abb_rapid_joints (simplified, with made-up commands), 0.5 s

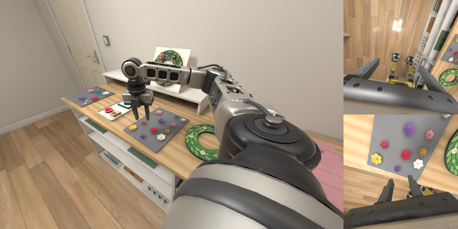R joints 86 67 -79 100 90 -99 93, 435 -350 136, -1 0 -100, -86 -50 1, 38. L joints 150 22 -120 84 -36 97 -130, 390 106 395, 0 0 -100, 0 -100 0, 110. Torso joints 376. Base. Head -56 35. Camera 90 -73 446, 46 -68 -57, -83 -56 0
T_ROB_R: MoveAbsJ [86.5,66.5,-79.1,99.5,90.2,-98.5,92.7], v10, fine, tool0;
T_ROB_R: g_MoveTo 38.3;
T_ROB_L: MoveAbsJ [150.4,21.7,-119.5,83.5,-36.4,97.2,-129.8], v10, fine, tool0;
T_ROB_L: g_MoveTo 110.0;
Set_torso [376.0];
Set_base [0.0,0.0,0.0];
Set_head [-56.0,35.1];

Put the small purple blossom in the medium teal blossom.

T_ROB_R: MoveAbsJ [85.1,64.4,-79.5,97.9,88.9,-96.5,93.0], v40, fine, tool0;
Set_base [0.2,0.0,0.0];
Set_head [-55.9,35.1];
